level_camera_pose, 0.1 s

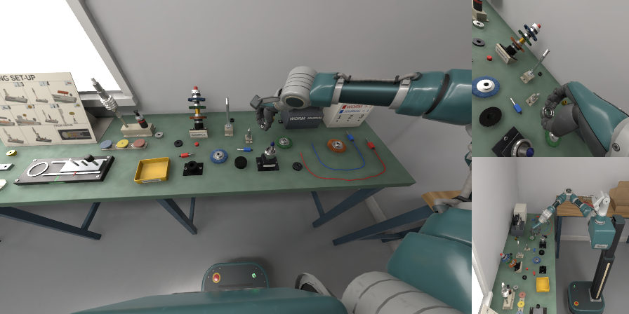R 102 392 451, 1 100 2, -33 -2 94, 25, tips 15 27 124, 24 66 125, 6 68 125, -10 41 57, -22 41 52. Base. Camera 562, 0 80 60, 100 0 0
R526598363501600502467498594025t500500500i500500500m500500500r500500500l500500500 B500500500

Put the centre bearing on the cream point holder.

R520600374501600503477498597010t502511498i499494498m500495498r499501499l500501499
